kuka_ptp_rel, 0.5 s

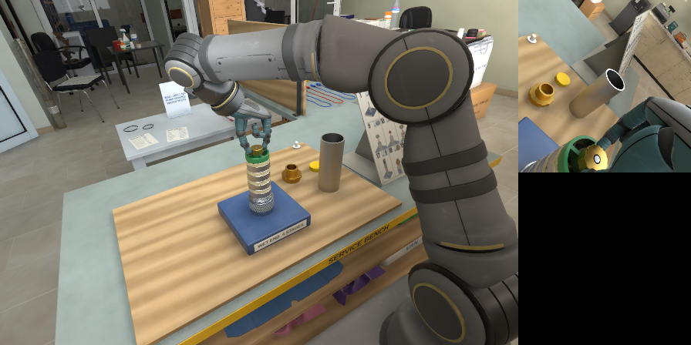R joints 8 23 43 78 -46 106 123, 461 67 999, 0 0 -100, -4 -100 0, 14, tips 13 22 105, 13 58 105, 5 38 53. Torso joints 429. Base. Camera 7 295 1273, 74 -37 -56, -49 -87 -7

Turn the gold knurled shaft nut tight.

PTP_REL {A1 14.57, A2 -26.14, A3 -1.77, A4 24.17, A5 17.21, A6 -44.12, A7 -55.25}
GRIP(22.3)
SET_thumb({thumb_x -0.1, thumb_y -7.2, thumb_z 0.1})
SET_index({index_x -0.2, index_y 5.5, index_z 0.1})
SET_middle({middle_x 0.0, middle_y -0.5, middle_z 6.1})
